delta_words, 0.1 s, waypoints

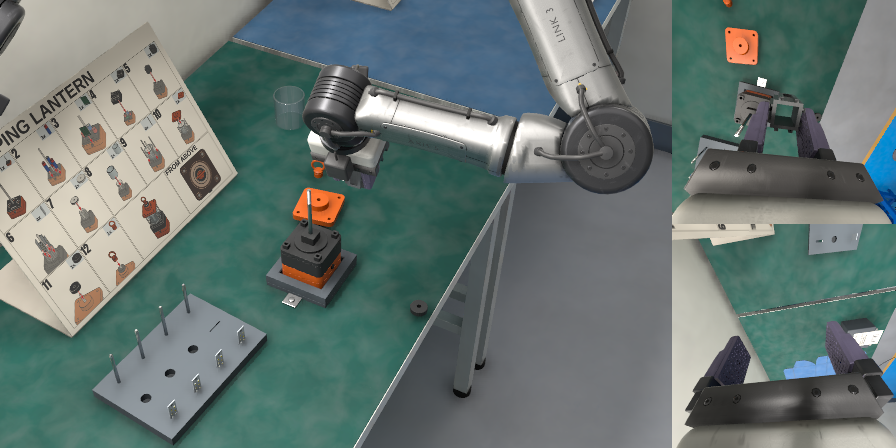R -445 687 725, 0 100 0, 88 0 -47, 94. L 20 840 967, 14 93 34, 92 0 -39, 36. Base. Camera 1046, -1 70 71, 100 1 0

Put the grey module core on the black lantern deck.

R right 0 L left 48 up 17 near 14 cw 1 close 5 B499500500
